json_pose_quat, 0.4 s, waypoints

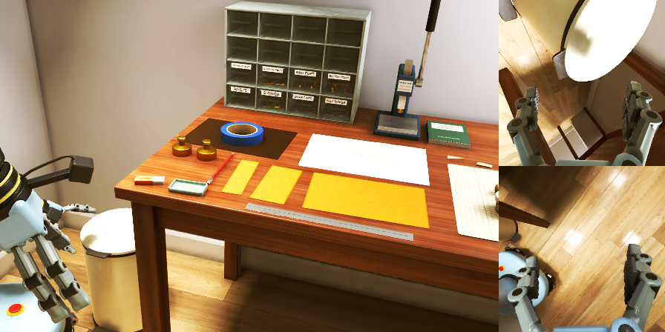R 620 -251 827, 26 30 -92, 65 -75 -7, 104. L 191 315 432, 51 52 -68, 0 79 61, 104. Camera 972 -643 1229, -25 86 -44, 95 30 3
{"right": {"position": [0.620, -0.251, 0.827], "rotation": [0.101, -0.920, -0.335, -0.175], "gripper": 0.104}, "left": {"position": [0.191, 0.315, 0.432], "rotation": [0.252, 0.087, 0.912, 0.311], "gripper": 0.104}}

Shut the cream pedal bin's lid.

{"right": {"rotation": [0.100, -0.920, -0.335, -0.176]}, "left": {"position": [0.176, 0.317, 0.492], "rotation": [0.268, 0.080, 0.918, 0.283]}}
